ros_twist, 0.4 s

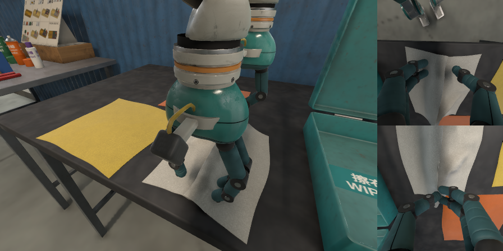R 508 -106 75, 1 0 -100, 47 88 1, 0, tips 0 -6 142, 12 5 144, -12 3 145. L 345 -17 46, 0 0 -100, 47 88 0, 46, tips 0 32 145, 12 -31 146, -12 -31 147. Base. Head 0 34. Camera 197 0 240, 82 0 -57, 0 -100 0

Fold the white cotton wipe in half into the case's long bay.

right_twist: {linear: {x: 0.000, y: 0.000, z: 0.035}, angular: {x: 0.00, y: 0.00, z: 0.00}}
right_gripper: {position: 0.000}
right_thumb: {thumb_x: 0.000, thumb_y: 0.000, thumb_z: 0.000}
right_index: {index_x: 0.000, index_y: 0.000, index_z: 0.000}
right_middle: {middle_x: 0.000, middle_y: 0.000, middle_z: 0.000}
left_twist: {linear: {x: 0.000, y: 0.000, z: 0.000}, angular: {x: 0.00, y: 0.00, z: 0.00}}
left_gripper: {position: 0.046}
left_thumb: {thumb_x: 0.000, thumb_y: 0.000, thumb_z: 0.000}
left_index: {index_x: 0.000, index_y: 0.000, index_z: 0.000}
left_middle: {middle_x: 0.000, middle_y: 0.000, middle_z: 0.000}
cmd_vel: {linear: {x: 0.000, y: 0.000}, angular: {z: 0.000}}
head: {pan: 0.00, tilt: 0.00}
